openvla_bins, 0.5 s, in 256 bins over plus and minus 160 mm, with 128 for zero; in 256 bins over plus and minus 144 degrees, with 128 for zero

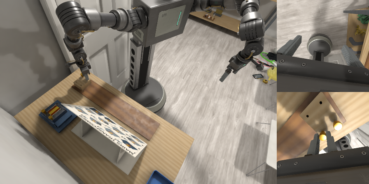R -358 -104 1046, -7 57 82, -48 -74 47, 19. L 517 -95 866, -7 57 82, -84 42 -36, 110. Base. Camera 901, 7 -57 -82

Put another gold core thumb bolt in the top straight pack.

129 120 117 128 128 128 0 128 128 128 128 128 128 255 128 128 128
